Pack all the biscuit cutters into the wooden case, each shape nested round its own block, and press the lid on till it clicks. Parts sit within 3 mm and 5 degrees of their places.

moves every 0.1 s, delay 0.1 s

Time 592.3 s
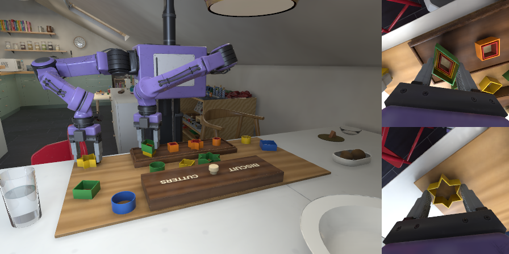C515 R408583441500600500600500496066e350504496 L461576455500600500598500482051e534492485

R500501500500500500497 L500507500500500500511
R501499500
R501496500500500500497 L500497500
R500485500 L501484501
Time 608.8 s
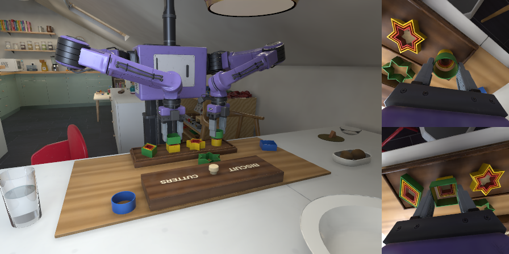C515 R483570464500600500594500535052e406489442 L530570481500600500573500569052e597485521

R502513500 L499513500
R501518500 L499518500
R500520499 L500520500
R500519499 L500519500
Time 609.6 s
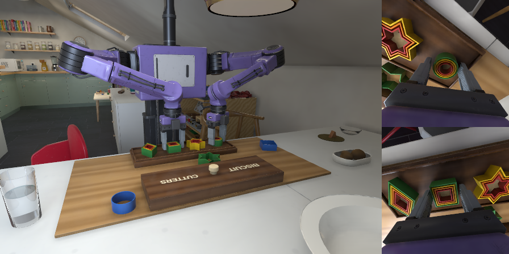C515 R484579463500600500594500535063e409493441 L530579481500600500573500569063e596489519

R500490500 L500487500
R501481499 L502475500500499500500
R505472497500502500500 L515468500500495500500
R512468493499505500500 L530468501500490500510
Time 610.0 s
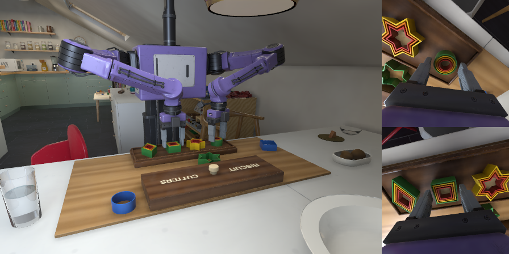C515 R484575463500600500594500535063e408492441 L530574481500600500572500569063e597487520

R524474486500508500500 L546477501500486500500
R535483481500510500522e524499496 L556488502500484500500
R541492476500511500500 L562496502501483500500
R543497474500511500500 L564499502501482500500
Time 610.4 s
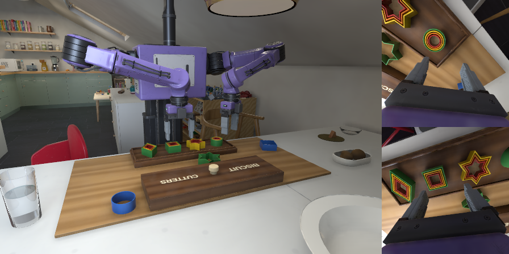C515 R492567459500600500597500526085e412488441 L546566481500600499561501580073e603483534

R543500474500511500500 L564500501500482499500e512512548
R543501474500511500500 L563501502500482499500
R542505475499511500500 L564502502500483499500
R539509476499511499500 L562504502500483500500
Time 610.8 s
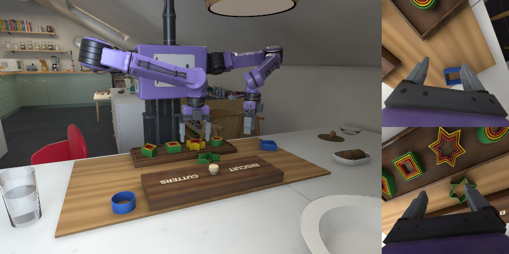C515 R509567449499600500599501512085e428491441 L570566482499600500540501592073e607487554

R531516481499511499500 L555512501500483499500
R522521486500512499500 L545520501501482499500
R512523492500512499500 L529526501501482499500
R506521496500511500500 L515525500500483499500
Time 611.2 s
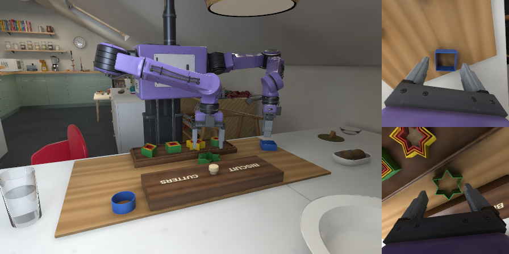C515 R518573444500600500600500498085e437495442 L586572483499600500520500598073e608490559

R502514498 L505517500500489499500
L501508500
R499502500499501499500 L500503500500498500500
hold
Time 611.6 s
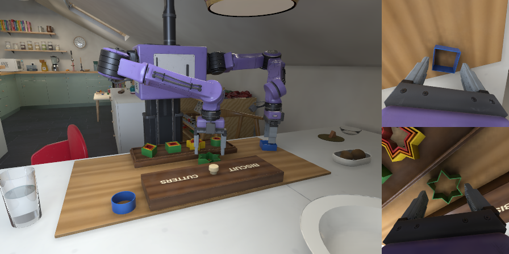C515 R518576443500600500600500492085e438497442 L588576483500600500511500599073e608491558

L500500500
R500500500500500500500
R500505500
R500513500
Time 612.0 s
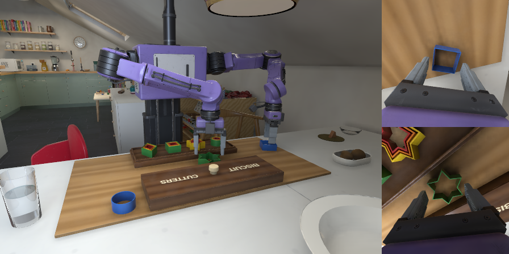C515 R518577443500600500600500492085e438498442 L588577483500600500510500599073e608491559

R500519500500500500497
R500519500
R500515500500500500497
R500509500500500500497
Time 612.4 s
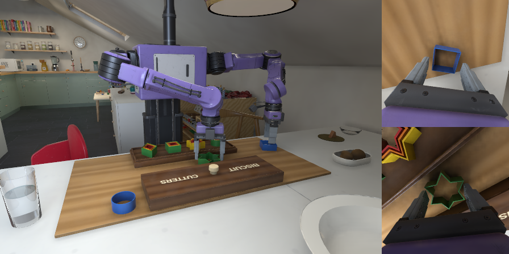C515 R518583443500600500600500492080e439501443 L588576483500600500510500599073e608491559

R500505500500500500497
R500502500500500500497
R500500500500500500497
R500499500500500500497
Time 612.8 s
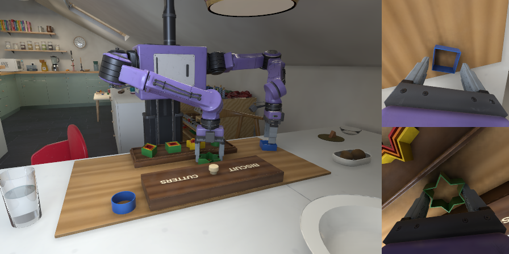C515 R518584443500600500600500492074e439502443 L588576483500600500510500599073e608491559

R500490500500500500497
R500477500500500500497
R498463506500497500500
R494453517500491500500
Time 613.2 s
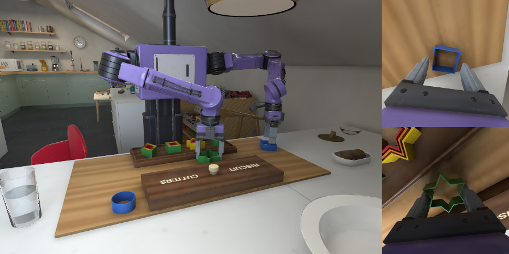C515 R518578444500600500600500492072e438498442 L588577483500600500510500599073e608491559

R488456532500486500500
R481470548500483500500
R477486557500481500500e485491498
R476497559500481501500
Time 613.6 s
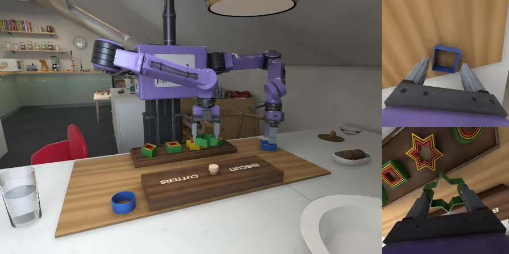C515 R513566457500600499599500510072e433490441 L588577483500600500510500599073e608491559

R480504551501481501500
R486511538501481501500
R491513523501484500500
R496510511
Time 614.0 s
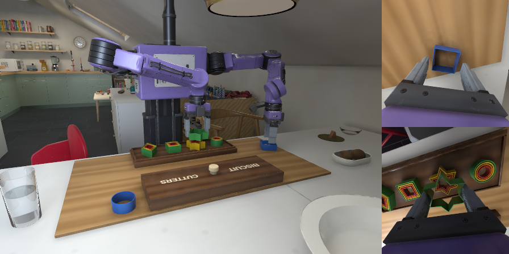C515 R507569471500600500595500532072e432491441 L588576483500600500510500599073e608491559

hold
R499501501
hold
hold
R501503500 L500508500
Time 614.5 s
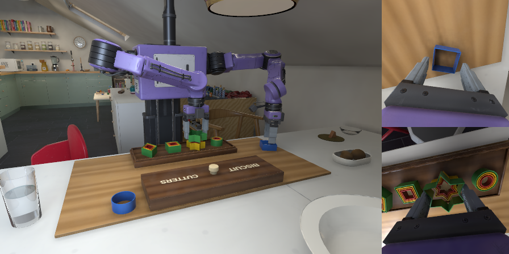C515 R507570472500600500594500535072e432491441 L588576483500600500510500599073e608491559

R501507500 L499516500500500500497
R501514501 L499520500
R500519500 L499518500500500500497
R500520500 L500512500
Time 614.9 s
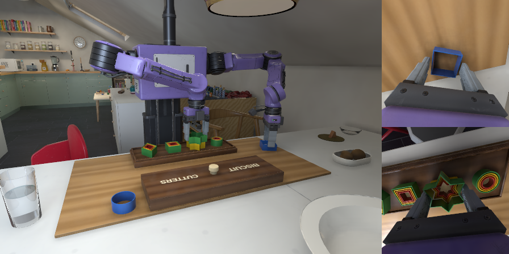C515 R507574472500600500594500535072e433493441 L587582483500600500510500599066e608492556

R499519500 L500507500500500500497
R500513501
R500507500500500500510 L500501500500500500497
R500502500 L500499500
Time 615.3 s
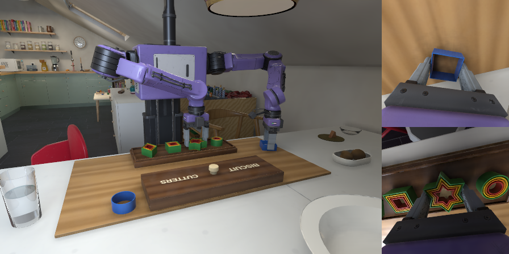C515 R507579472500600500594500535073e434496441 L587584483500600500510500599060e608492555

R500497500 L500496500499500500497
R499484500 L500483500
R498470497500501500500 L497469500500501500500
R490465482499503500500 L487457498500506500500
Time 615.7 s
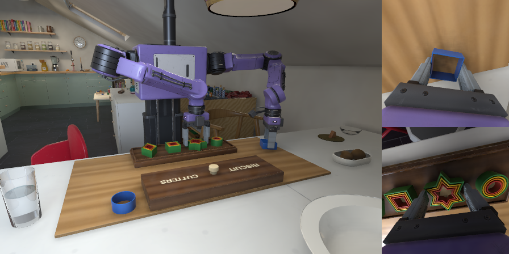C515 R507575472500600500594500535082e433493441 L587579483500600500511500599059e608492558

R480469464500504500497 L473453496500511500500
R471481448500506500500 L455464492500516500500
R467490440500506500497 L441478490501518500500
R465497437500507500500e456498502 L433491488501519500500e493487454
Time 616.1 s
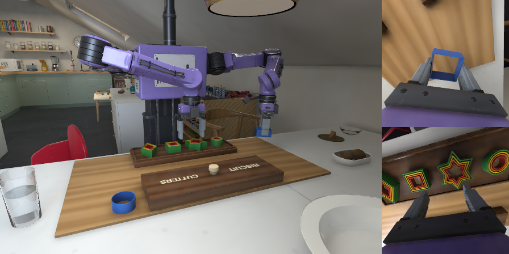C515 R499566458500600500596500529076e420488441 L575566480500600499526501597059e607487554

R466499436500507500500e460501503 L430497488500519500500e490489449
R466500437500507501500 L429500488500519500500e486492444
R465500437500506501500 L428501488500519501500
R465500437499506501500 L428501488500519501500
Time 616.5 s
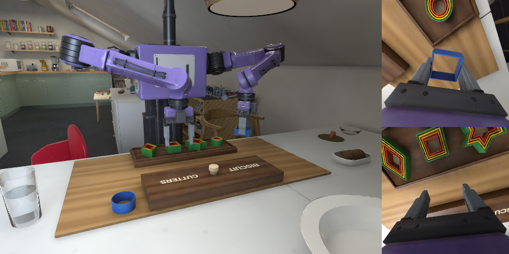C515 R488566436500600501598500522076e408488442 L551566476501600500547499588059e603483535

R465500436499506500497 L428500488500519501500
R465500436499507500500 L428500488500519501500
R465500436500507500500 L428500487499518501500
R465500437500507500500 L428500488500518501500
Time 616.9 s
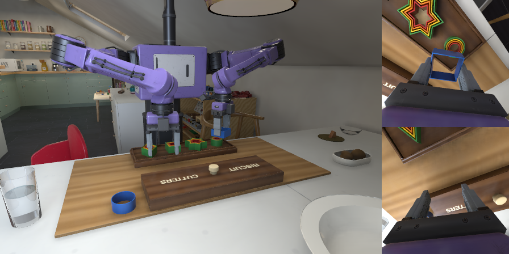C515 R478566416500600500599500515073e402488443 L530566472501600500563499578059e596481520

R465500437500506500500 L428500487500519501500
R465500437499506500500 L428500487500519501500
R466502438499506500500 L429500487499519501500
R469509443499507500500 L432502488499519501500
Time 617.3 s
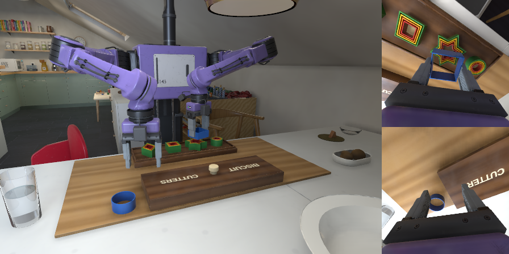C515 R465567392500600501600500507073e402489443 L503566467501600500580499560059e575482499

R474517451499507501500 L438504490500519501500
R482525466499507501500 L452509492500519501500
R491527481499506500500 L467513494500518501500
R497521493499504500500 L482511496499512501500
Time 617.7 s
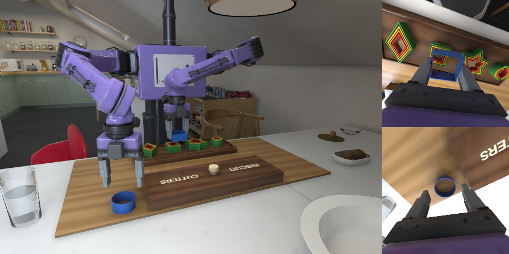C515 R458574378500600500600500499073e408495441 L486568464501600501591499540059e560484490

hold
R501503500 L498502500499502501500
hold
hold
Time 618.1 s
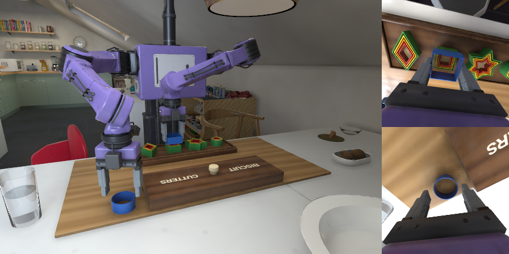C515 R458576378500600500600500497073e408496441 L484570464500600500594500535059e558485489

hold
R500509500 L500504499
R500517500500500500497 L500508499
R500521501 L500514499
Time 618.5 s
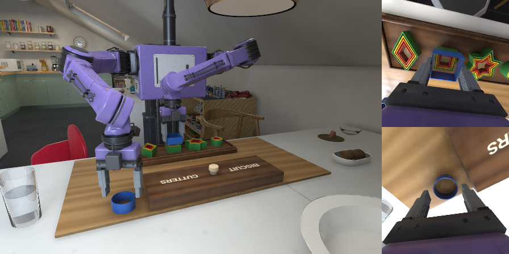C515 R457579378500600500600500497073e409498441 L484571463500600500594500535059e558486489

R501518500 L500518500
R501512500500500500497 L500520500
L500519501
R500502500500500500497 L500513500
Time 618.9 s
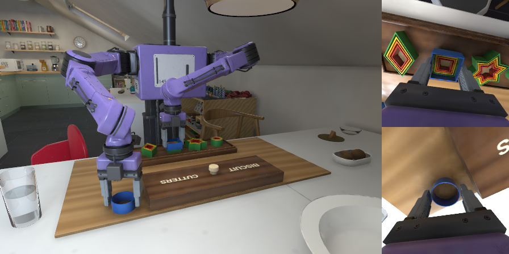C515 R458584378500600500600500497067e410500441 L484577463500600500594500535059e557489489

L500507500500500500511
R500500500500500500497 L500502500
R500497501 L500498500
R500484501500500500497 L500488500
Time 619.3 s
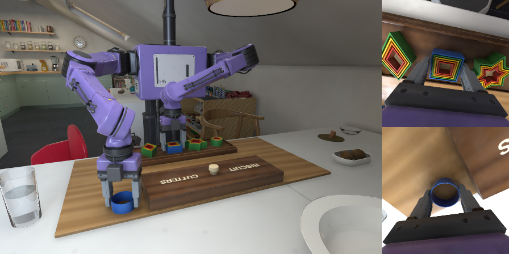C515 R458584378500600500600500497061e410500441 L484579463500600500594500535070e557490488

R501470502 L501476500
R506457509 L503463501500499500500e509483505
R514453520 L509455502500498500500
R525462535 L521457505500497500500
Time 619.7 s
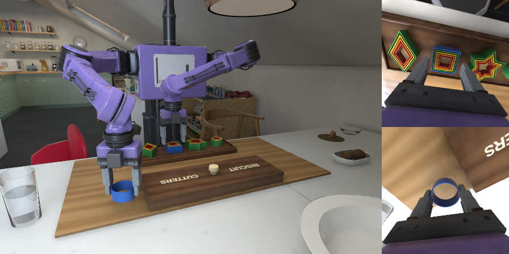C515 R459572380500600500600500497060e407493441 L485569463500600500593500536070e559485490

R533477546e490485503 L535464506500496500500
R539490554e494493502 L547478509500495500500
R541496556e500497500 L554489509501495500500
R541499557 L556497510501495500500
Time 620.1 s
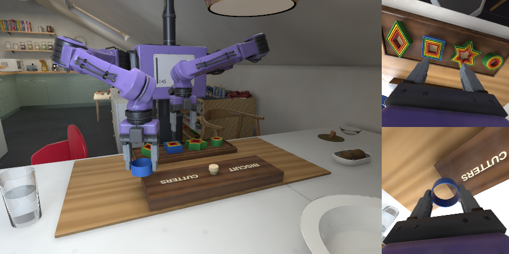C515 R471566397500600500600500497060e404489442 L498559466500600499591501541070e572479498

R541500557 L557499510501496499500
R541500557 L557500511500496499500
R541500558 L558501511500496499500
R541500557 L558501511500495500500
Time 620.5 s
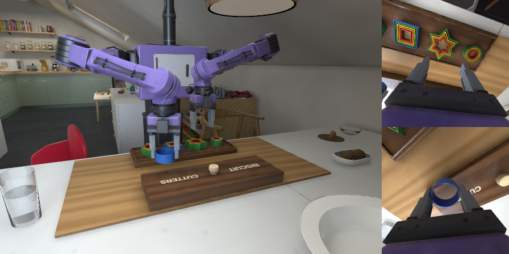C515 R483566414500600500600500497060e406488442 L515559469500600499589500545070e583477506

R541500557 L558501511501495500500
R541500557 L558501510501495500500
R540500557 L558501510501496499500
R540500557e537504499 L558501510500496499500
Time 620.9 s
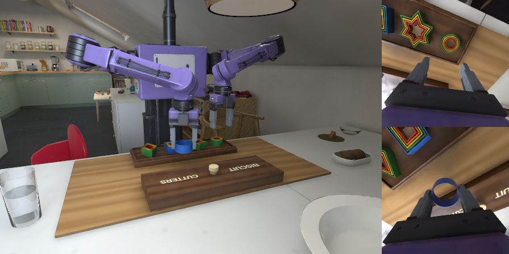C515 R499566436500600500600500497060e418488441 L537559473499600500586501550070e598477526

R540500557e539507500 L558500510500496499500
R541500557 L557500511500495499500
R541500557 L558500511501495499500
R541500557 L558501510500495499500
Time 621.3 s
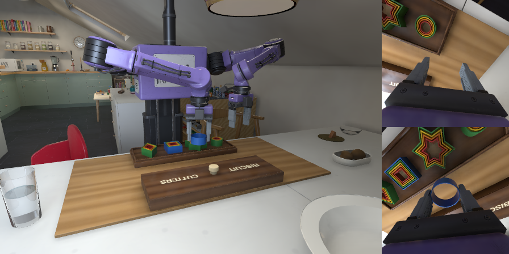C515 R512566456500600500600500497060e432490441 L556559477500600500584501555070e604479542

R540500556 L557501510501495500500e510515542
R539501554 L552501509500496500500
R535504549 L546501509501496499500
R527508538 L538501507500496499500
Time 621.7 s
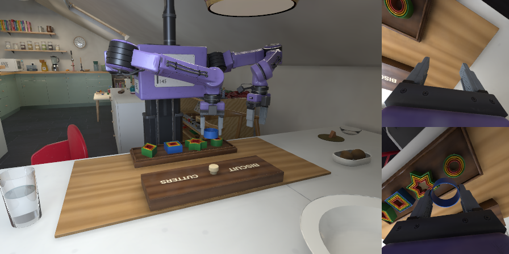C515 R525566474499600500600501497060e449492446 L574559480499600500581501559070e607484556

R517512525 L529500505500495499500
R509511512 L518500503
hold
R501502501
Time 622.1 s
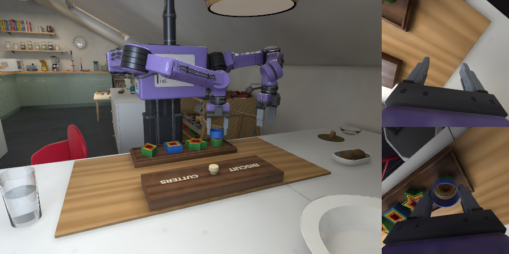C515 R530570481500600500600500497060e455494449 L582559482500600499578501562070e607486560

hold
hold
R500503500
R500507499
R500513499
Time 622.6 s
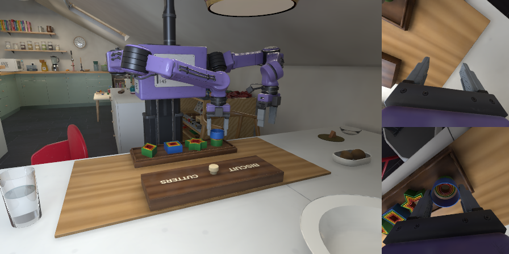C515 R530571481500600500600500497060e455495449 L582559482500600500578500562070e607486560

R499518499
R499520500
R500519500
R500513500
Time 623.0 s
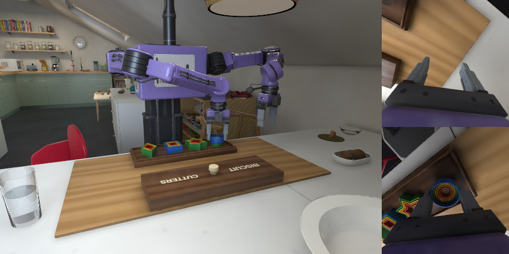C515 R530577481500600500600500497060e456498449 L582559482500600500578500562070e607486560

R500507500500500500511
hold
R500497500
R500486500
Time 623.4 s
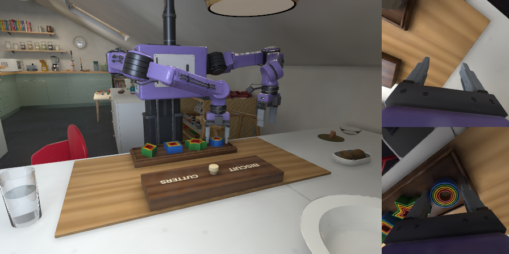C515 R530579481500600500600500497071e456499449 L582559482500600500578500562070e607486560

R499474497
R497467484500498500500
R495468468500495500497
R492478451500493500500
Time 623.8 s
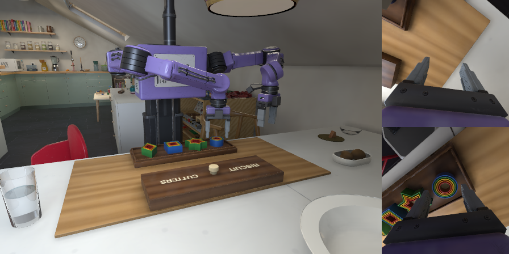C515 R529569476500600500600500499071e453493448 L582559482500600499578500562070e607486560

R491488441500492500500
R490496436500492500497
R490499435500492500500
R489500435499492500497
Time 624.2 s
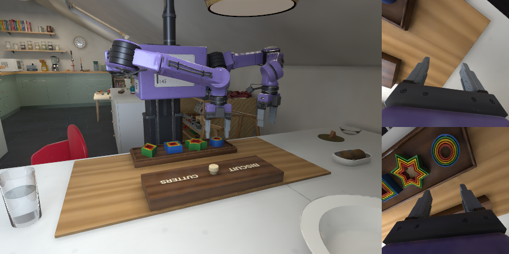C515 R527566456500600500600500509065e446491445 L582559482500600500578500562070e607486560

R489500435499491500500
R490500435499491500497
R490500435500492500500
R490500435500492500497
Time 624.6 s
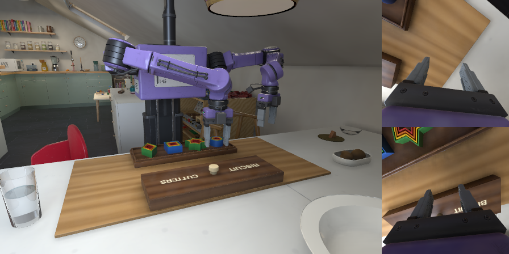C515 R523566433500600500598500519059e443491444 L582559482500600499578500562070e607486560

R490500436500492500500
R490500440499491500497
R491501446499491500500
R493505458499492500497
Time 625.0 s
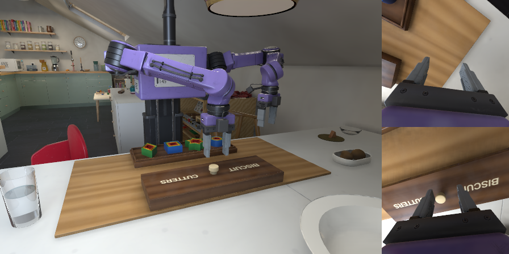C515 R521566415500600501596500527053e444492444 L582559482500600500578500562070e607486560

R496508471499492500500
R498507484 L500500500
hold
R500500498500499500500
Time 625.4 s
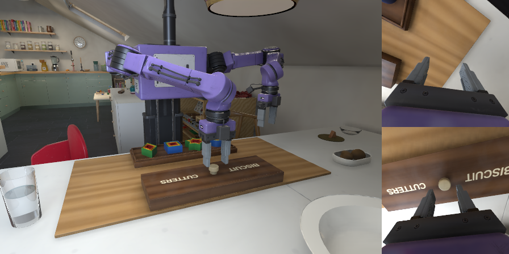C515 R519569405500600500594500535050e448495446 L582559482500600500578500562070e607486560

R500500500
hold
hold
R499496504
R498493508
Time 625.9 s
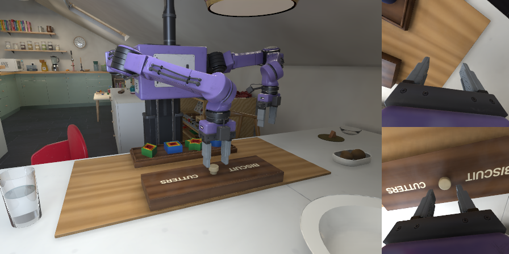C515 R520569405500600500594500535050e448495446 L582559482500600500578500562070e607486560

R497496510
R497502508
R498506505
hold
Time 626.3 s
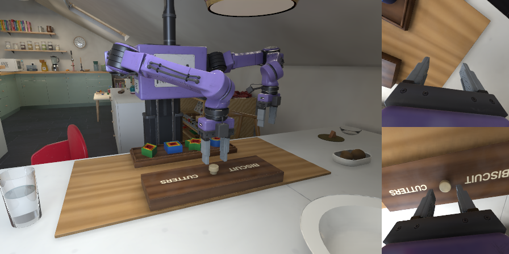C515 R519568408500600500594500535050e446494445 L582559482500600500578500562070e607486560

R500502501
R500500501
hold
hold
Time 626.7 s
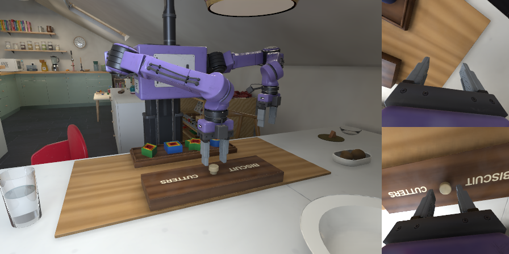C515 R519569408500600500594500535050e446494445 L582559482500600500578500562070e607486560

R500508500
R499516500
R499521501
R500519500
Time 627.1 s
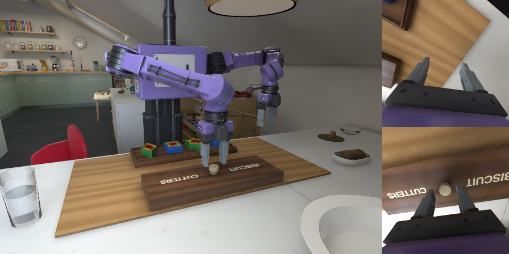C515 R518572408500600500594500535050e446497445 L582559482500600500578500562070e607486560

R500515500
R500510500
hold
hold
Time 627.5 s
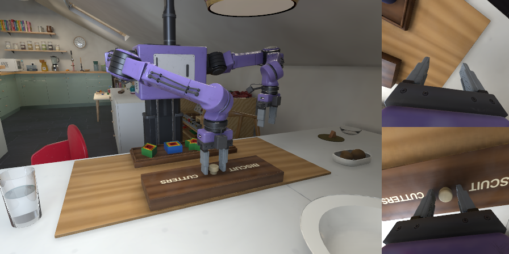C515 R518577408500600500594500535050e447499445 L582559482500600500578500562070e607486560

hold
R500500500500500500460
R500500500500500500460
R500500500500500500465
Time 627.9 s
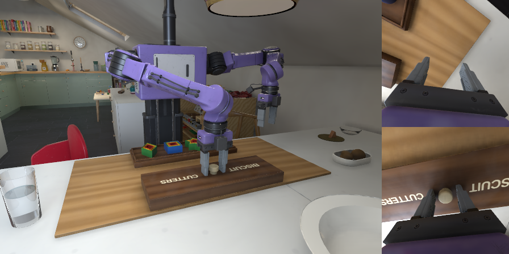C515 R518577408500600500594500535029e447499445 L582559482500600500578500562070e607486560

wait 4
R500498500
R500495500
R500485500
R499474502
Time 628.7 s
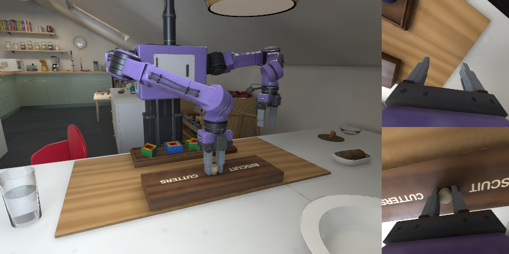C515 R519576408500600500594500535029e446498445 L582559482500600500578500562070e607486560

R496463511
R491458522e474475493
R486466536
R481478547
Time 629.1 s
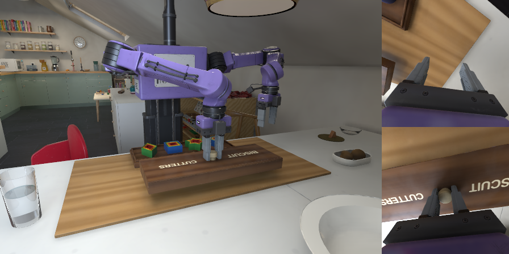C515 R516564414500600500594500535029e439490443 L582559482500600500578500562070e607486560

R479489555
R477495558
R477498559
R477500558
